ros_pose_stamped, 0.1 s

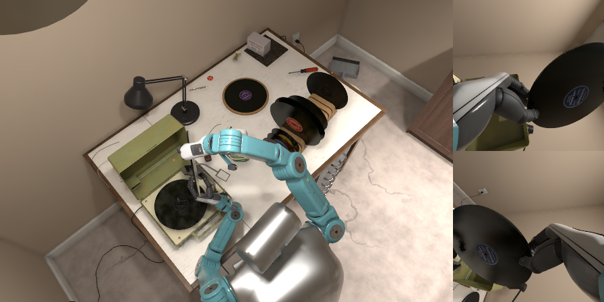R 533 76 592, 62 -9 -78, 24 97 8, 0, tips 16 38 123, 20 53 125, 5 52 125. L 534 74 366, 73 -16 66, -29 -95 8, 18, tips 15 -31 124, 21 -64 125, 4 -63 125. Base. Camera -55 234 1609, 44 -22 -87, -52 -85 -5
right_pose: {position: {x: 0.5334, y: 0.0756, z: 0.5923}, orientation: {x: 0.126, y: 0.936, z: -0.003, w: 0.330}}
right_gripper: {position: 0.0000}
right_thumb: {thumb_x: 0.0157, thumb_y: 0.0381, thumb_z: 0.1235}
right_index: {index_x: 0.0204, index_y: 0.0528, index_z: 0.1250}
right_middle: {middle_x: 0.0053, middle_y: 0.0524, middle_z: 0.1250}
left_pose: {position: {x: 0.5343, y: 0.0744, z: 0.3659}, orientation: {x: 0.410, y: -0.022, z: 0.899, w: 0.150}}
left_gripper: {position: 0.0175}
left_thumb: {thumb_x: 0.0150, thumb_y: -0.0312, thumb_z: 0.1245}
left_index: {index_x: 0.0210, index_y: -0.0643, index_z: 0.1251}
left_middle: {middle_x: 0.0043, middle_y: -0.0631, middle_z: 0.1254}
base: {forward: 0.0000, left: 0.0000, turn_left: 0.000}

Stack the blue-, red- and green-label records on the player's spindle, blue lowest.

right_pose: {position: {x: 0.5325, y: 0.0755, z: 0.5939}, orientation: {x: 0.126, y: 0.935, z: -0.003, w: 0.330}}
right_thumb: {thumb_x: 0.0163, thumb_y: 0.0670, thumb_z: 0.1095}
right_index: {index_x: 0.0194, index_y: 0.0316, index_z: 0.1141}
right_middle: {middle_x: 0.0051, middle_y: 0.0423, middle_z: 0.1195}
left_pose: {position: {x: 0.5340, y: 0.0745, z: 0.3660}, orientation: {x: 0.409, y: -0.023, z: 0.900, w: 0.150}}
left_gripper: {position: 0.0101}
left_thumb: {thumb_x: 0.0150, thumb_y: -0.0356, thumb_z: 0.1245}
left_index: {index_x: 0.0211, index_y: -0.0604, index_z: 0.1250}
left_middle: {middle_x: 0.0043, middle_y: -0.0582, middle_z: 0.1254}
base: {forward: 0.0001, left: -0.0001, turn_left: 0.000}
